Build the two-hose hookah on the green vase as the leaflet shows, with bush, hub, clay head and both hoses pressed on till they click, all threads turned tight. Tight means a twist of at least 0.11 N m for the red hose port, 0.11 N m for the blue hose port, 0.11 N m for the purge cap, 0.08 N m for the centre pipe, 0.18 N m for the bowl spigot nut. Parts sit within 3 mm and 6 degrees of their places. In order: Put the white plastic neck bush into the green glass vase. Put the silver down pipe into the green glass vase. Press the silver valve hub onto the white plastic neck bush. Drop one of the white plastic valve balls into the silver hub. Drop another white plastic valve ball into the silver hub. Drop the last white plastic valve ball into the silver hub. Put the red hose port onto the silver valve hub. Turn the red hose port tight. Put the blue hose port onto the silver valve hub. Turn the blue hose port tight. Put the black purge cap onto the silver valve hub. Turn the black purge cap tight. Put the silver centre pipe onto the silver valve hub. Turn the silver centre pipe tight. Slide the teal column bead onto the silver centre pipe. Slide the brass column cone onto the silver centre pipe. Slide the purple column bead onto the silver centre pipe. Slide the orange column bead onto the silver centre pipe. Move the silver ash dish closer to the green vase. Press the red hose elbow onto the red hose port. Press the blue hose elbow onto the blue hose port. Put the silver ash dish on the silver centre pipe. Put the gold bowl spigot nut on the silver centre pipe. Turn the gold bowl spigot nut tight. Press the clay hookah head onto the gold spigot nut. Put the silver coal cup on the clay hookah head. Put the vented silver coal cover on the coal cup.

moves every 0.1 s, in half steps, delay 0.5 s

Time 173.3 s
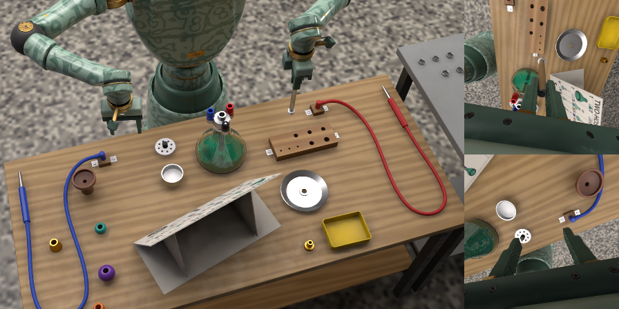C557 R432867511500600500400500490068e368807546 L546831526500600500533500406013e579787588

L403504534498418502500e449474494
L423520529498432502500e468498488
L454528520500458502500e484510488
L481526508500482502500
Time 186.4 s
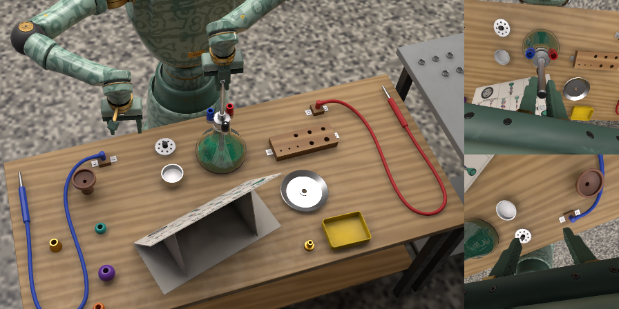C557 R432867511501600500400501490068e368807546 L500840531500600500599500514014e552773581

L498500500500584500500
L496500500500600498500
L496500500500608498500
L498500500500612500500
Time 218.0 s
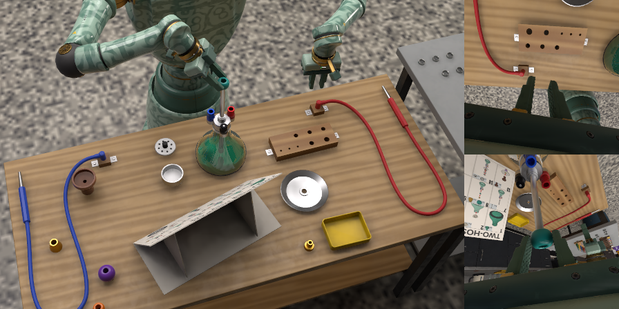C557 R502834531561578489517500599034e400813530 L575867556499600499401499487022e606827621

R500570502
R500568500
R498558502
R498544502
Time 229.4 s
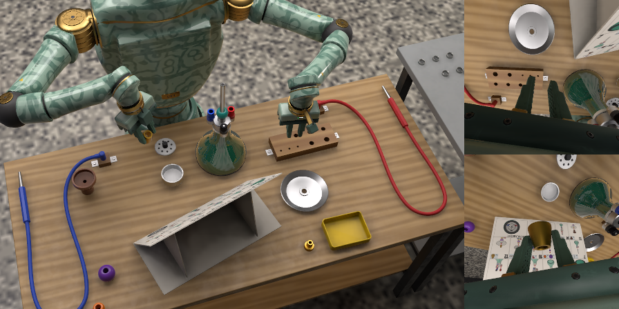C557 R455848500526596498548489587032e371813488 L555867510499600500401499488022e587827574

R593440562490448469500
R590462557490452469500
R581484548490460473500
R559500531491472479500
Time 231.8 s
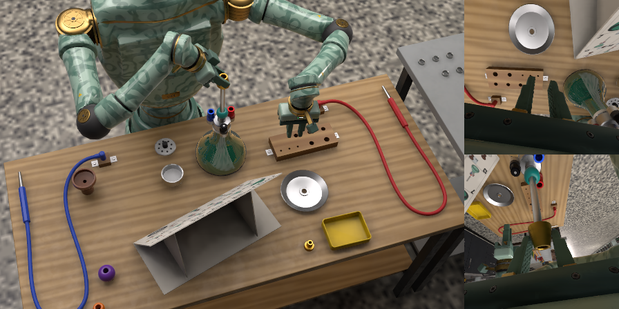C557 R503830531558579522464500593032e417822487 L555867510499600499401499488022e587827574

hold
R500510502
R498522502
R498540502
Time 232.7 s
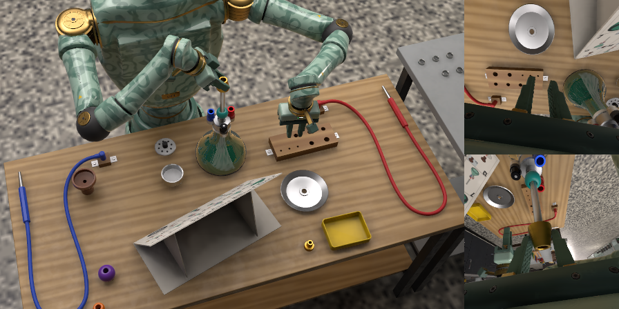C557 R503835531558579522464500593032e416828487 L555867510499600499401499488022e587827574

R501544504
R499532504
R499524504
R501518504
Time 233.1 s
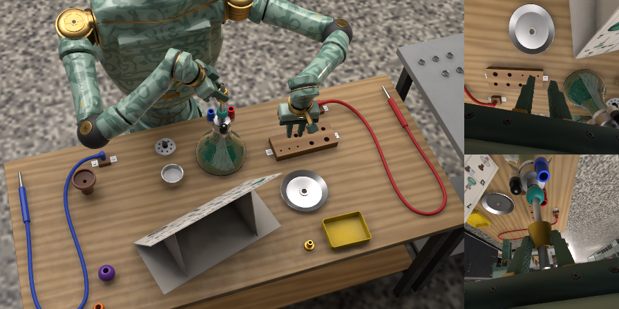C557 R503848531558579522464500593032e414840490 L555867510499600500401499488022e587827574

R500510502
R498506502
hold
hold
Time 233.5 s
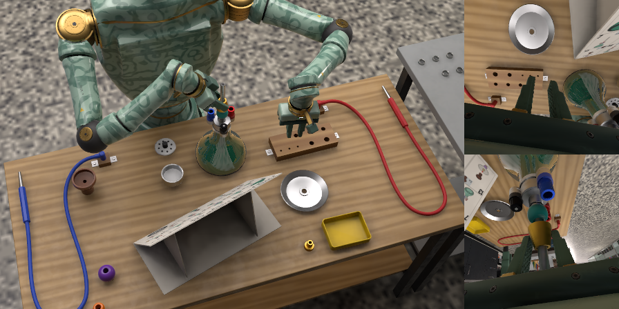C557 R503857531558579521465501594032e412847492 L555867510499600500401499488022e587827574

R501504504500500502512
hold
hold
hold
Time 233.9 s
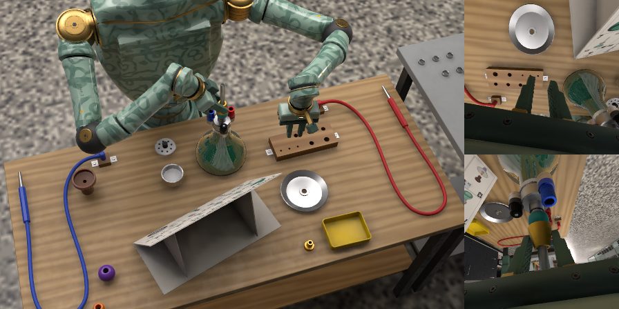C557 R503859531558578522465501594032e412848492 L555867510499600499401499488022e587827574

hold
hold
R498498500
R492488497
R483476494
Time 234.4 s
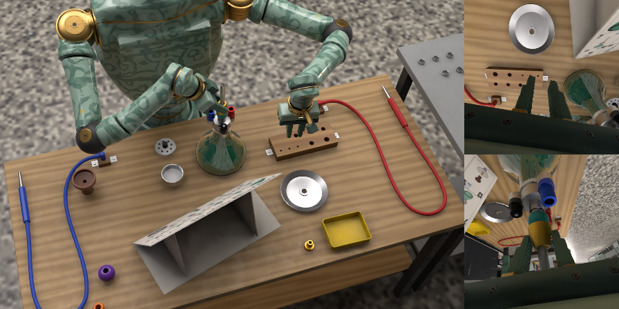C557 R503859531558578521465501594032e412848492 L555867510499600500401499488022e587827574

R472464490500502500500
R461458481501508504532
R444466457501520510500e451456478
R431486435502530514500
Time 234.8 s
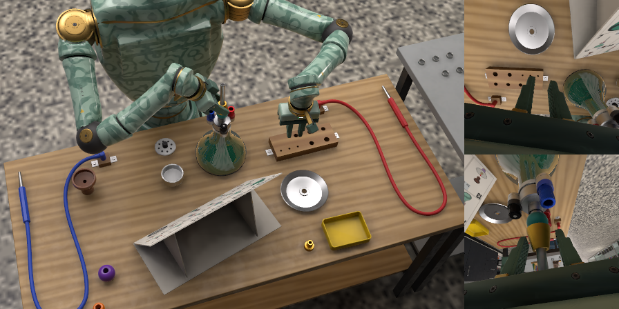C557 R503860532558579522465500594044e412848492 L555867510499600499401499488022e587827574

R424508417502536514500
R423526407500538514500
R425538405500538514500
R429546405500538512500
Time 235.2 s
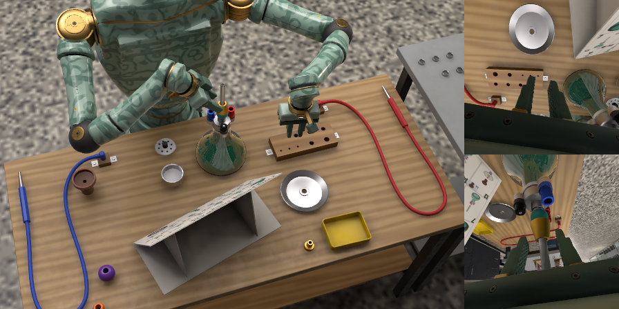C557 R496852528557580519469499595044e404840488 L555867510499600499401499488022e587827574

R429550405499538510500
R431550404497536508500
R431550406497536506500e439524530
R431550406497536504500
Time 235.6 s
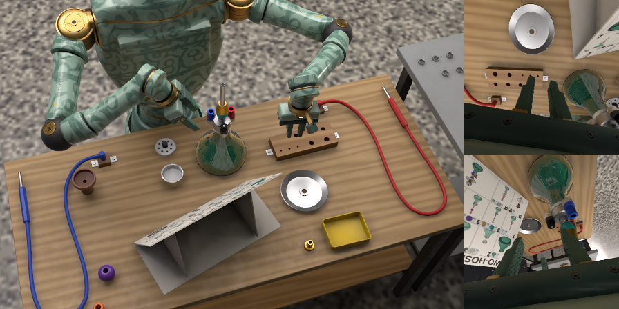C557 R479855509552585505496497600076e384836487 L555867510499600499401499488022e587827574

R433550406497536504500
R431550406494536503500
R431548406494536501500
R431550406494538499500
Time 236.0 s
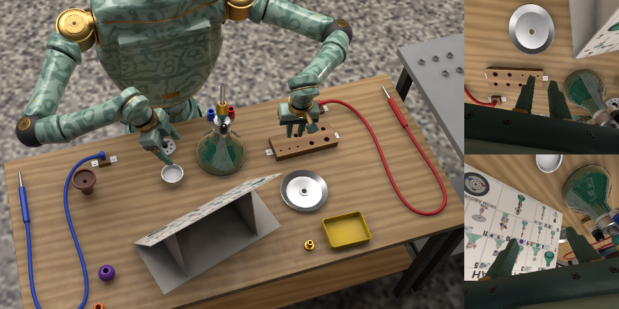C557 R465866487546588490524498597076e369840493 L555867510499600499401499488022e587827574

R433548408492536499500
R433548406492536497500
R433548406491536495500
R433548408491536495500
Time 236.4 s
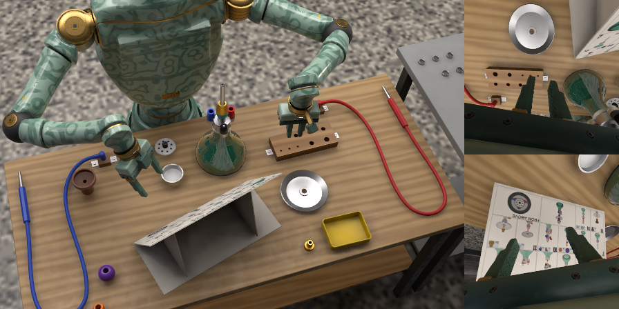C557 R450877466539589477550501587076e359844499 L555867510499600499401499488022e587827574

R434556410489536493500
R441562417487536492500
R456570439489534491500
R473572461491528491500
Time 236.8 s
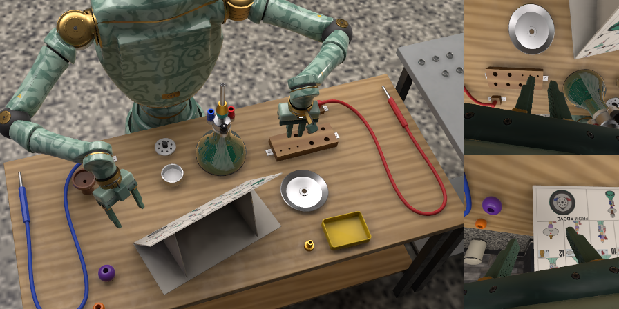C557 R435888445533587463572503570076e355847503 L555867510499600499401499488022e587827574

R487556481491520493500
R495534495493512495500
R500516500
hold
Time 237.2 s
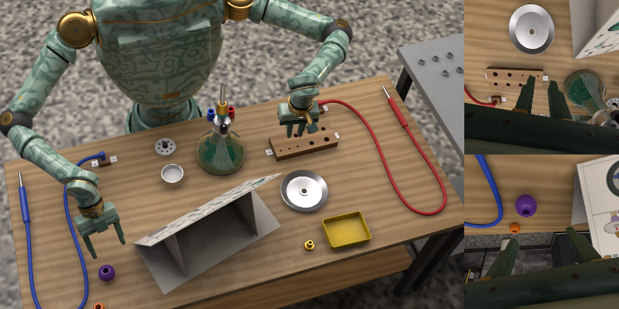C557 R422901426525583450588502548076e357852505 L555867510499600499401499488022e587827574

hold
hold
hold
R504508501
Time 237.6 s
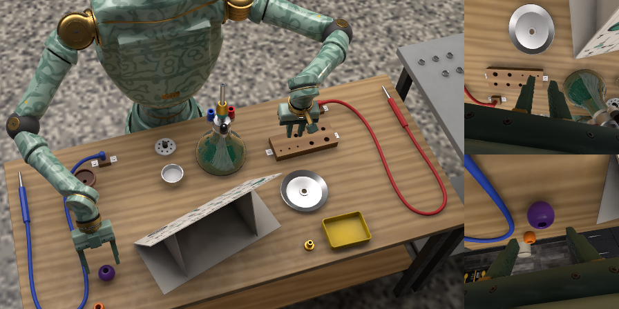C557 R419911422522579443593500536076e359857507 L555867510499600499401499488022e587827574

R506518503498502500500
R504530503
R503540504
R500538502
R498528500
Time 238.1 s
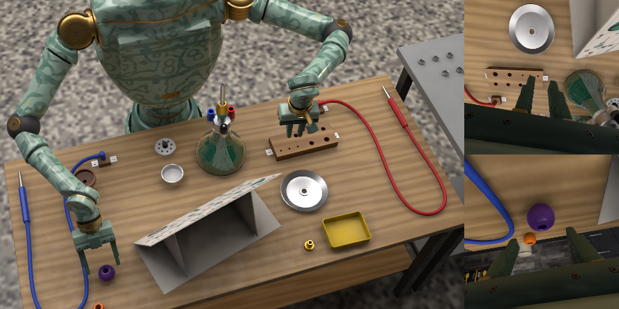C557 R420913422522579443593500536076e360857507 L555867510499600499401499488022e587827574

R500516502
R500508502
hold
R498500500500500502495
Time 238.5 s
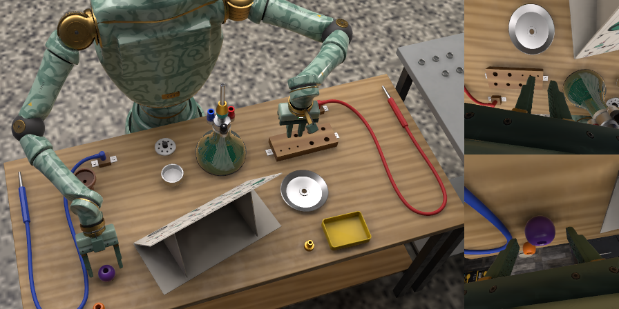C557 R420920423522578442594500535076e362861508 L555867510499600500401499488022e587827574

hold
R500498500500500500495
hold
R500498500500500500495
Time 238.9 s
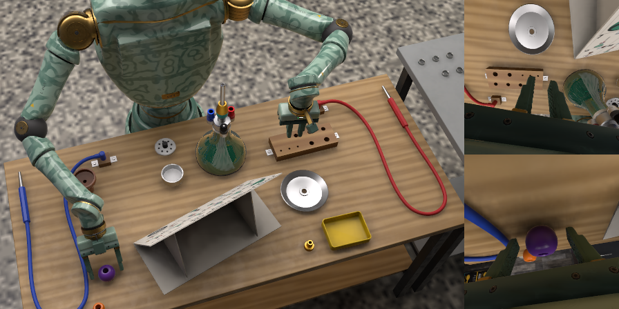C557 R420923423522578442594500535076e363862508 L555867510499600499401499488022e587827574

hold
R500500502500500500495
hold
R500498500500500500495
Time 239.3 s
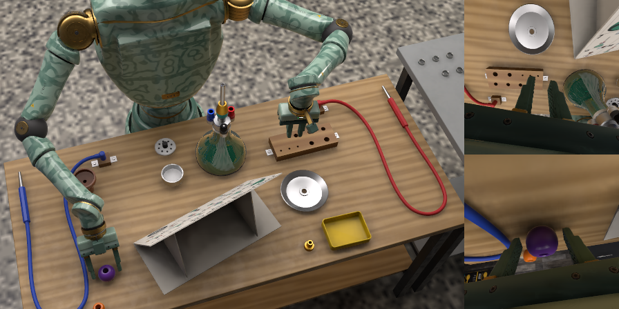C557 R420923423521579442594500535066e363862508 L555867510499600499401499488022e587827574

R500498500
R500498502500500500495
hold
R498496500500500500495
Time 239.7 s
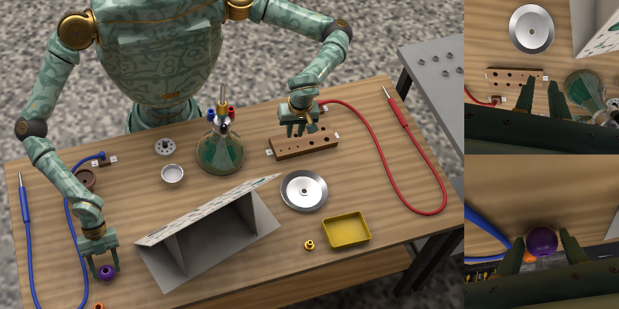C557 R420923423521579442594501535056e363862508 L555867510499600499401499488022e587827574

R500486500500498500500
R502470502500494500500
R505442505500486500500
R510416511500476498500
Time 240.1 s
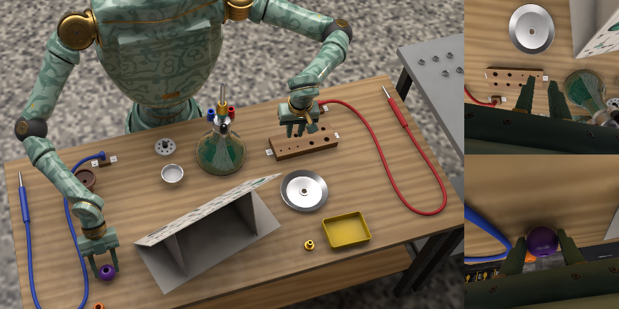C557 R420923423521579442594501535049e363862508 L555867510499600500401499488022e587827574

R517398524502470498500
R527388537502464500500
R537390550500462500500
R544398561502462500500e478464499
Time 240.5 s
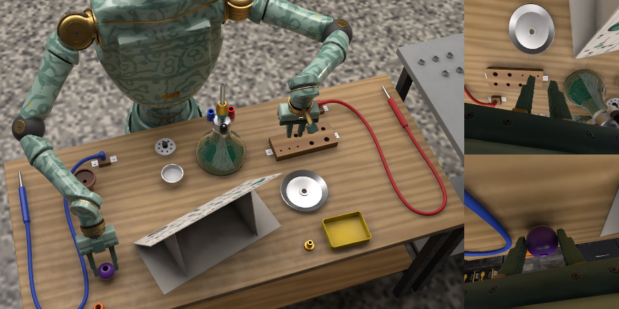C557 R421916423524579443592501540049e360858508 L555867510499600500401499488022e587827574

R552406574502462500500
R557416581502464500500
R562426587502466500500
R563430593502466500500
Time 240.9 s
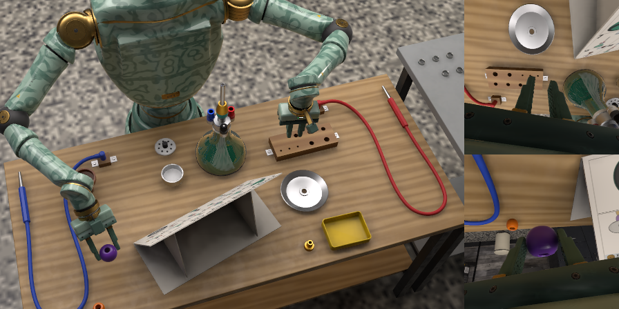C557 R426893431538578451579501562049e352847507 L555867510499600500401499488022e587827574

R563432595502466498500
R563432593500466498500
R563432595500466500500
R563434595502466500500
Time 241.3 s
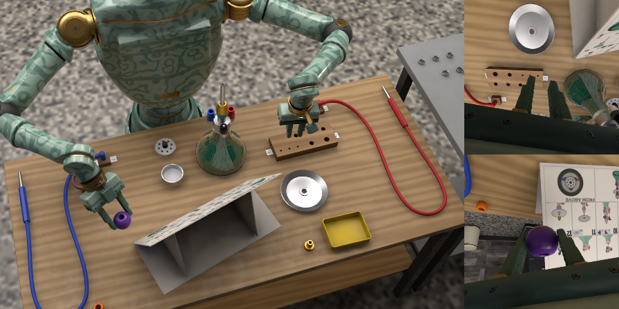C557 R438874448549579463559501580049e349841505 L555867510499600500401499488022e587827574

R563434595502466500500
R563432595502466500500
R563432597502466500500
R563432597502466500500
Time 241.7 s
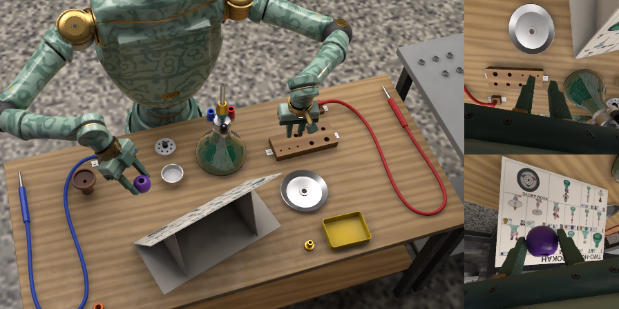C557 R451859469557579476537501593049e353837501 L555867510499600500401499488022e587827574

R561432595500466500500
R561432597500466498500
R561432597502466498500
R561436595502466500500
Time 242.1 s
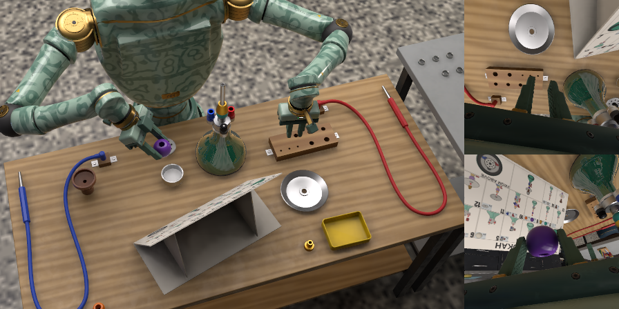C557 R465845490561579492513500599049e364830492 L555867510499600500401499488022e586827574

R564452584502468500500
R562472570502472498500
R546490546500478498500
R529500524500486498500
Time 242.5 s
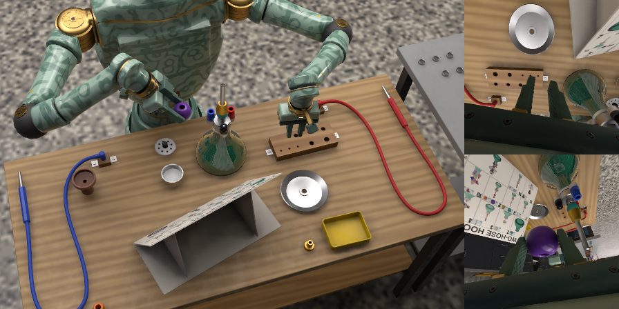C557 R477831510561579507488501599049e382819485 L555867510499600500401499488022e586827574

R515502510
hold
R500500502
hold
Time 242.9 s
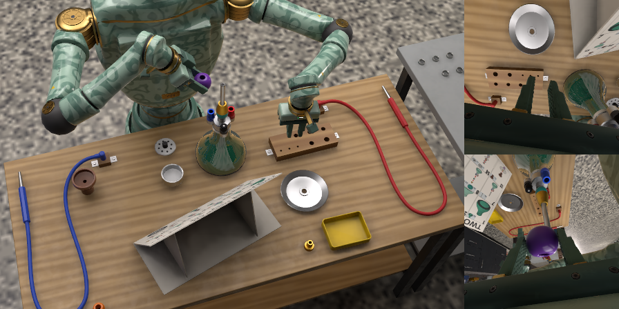C557 R490824525558579520467500594049e401813484 L555867510499600500401499488022e587827574

R500500502
R511502505
R524504511
R539506517
R545508520498500502500
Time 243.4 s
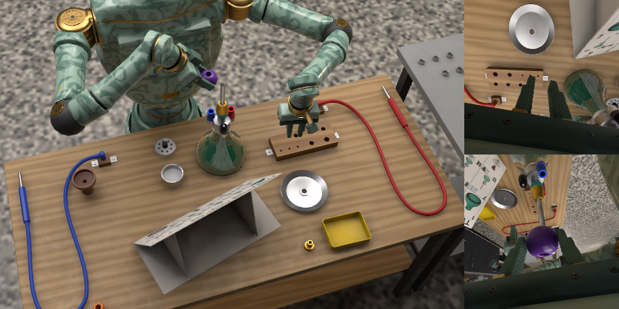C557 R492824527558579522465500594049e403814484 L555867510499600499401499488022e586827574

R532508514
R515506508
R504508503
R500510502
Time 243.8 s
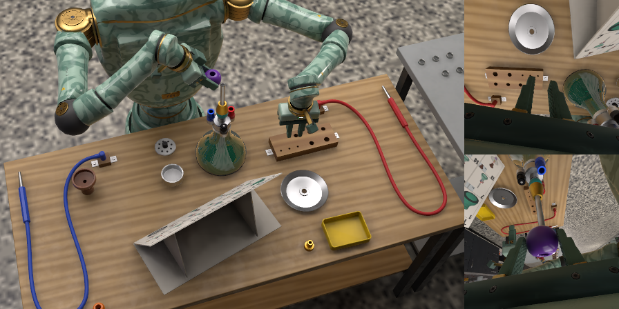C557 R497826529558579522465500593049e409814485 L555867510499600500401499488022e587827574

R500510502
R500508500
R498508500
R498506500
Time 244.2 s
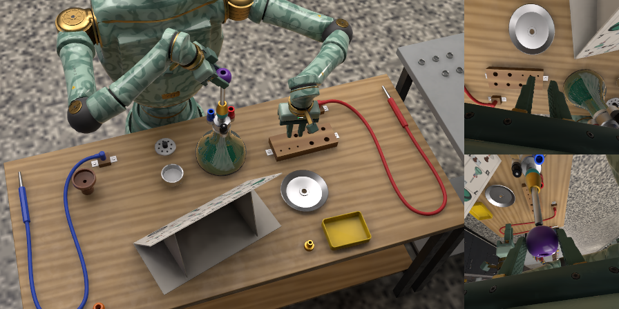C557 R502828531557579521465500594049e414814486 L555867510499600499401499488022e587827574

R498506502
hold
R500502502
hold
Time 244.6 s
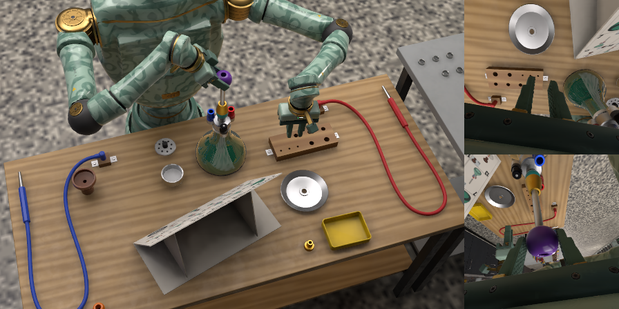C557 R502830531557579521465500594049e413816485 L555867510499600499401499488022e586827574

hold
hold
R498512502
R498530500
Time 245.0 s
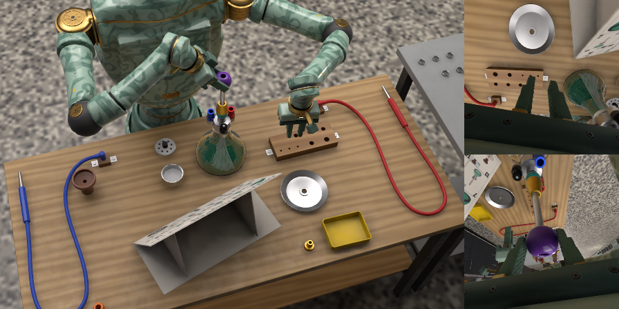C557 R502831531557579521465500594049e413817485 L555867510499600500401499488022e587827574

R498550500
R500562502
R500558502
R498548502
R498536502
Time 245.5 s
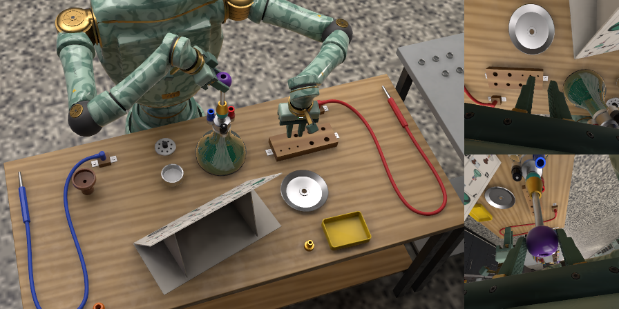C557 R502833531557579521465500594049e413819485 L555867510499600499401499488022e587827574

R498526502
R498516502
R498510502
hold
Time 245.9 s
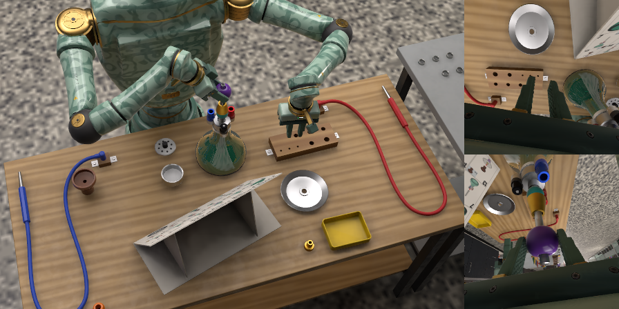C557 R502846531557579521465500594049e411830486 L555867510499600500401499488022e587827574

hold
R500500502500500500510
R500500502500500500509
hold
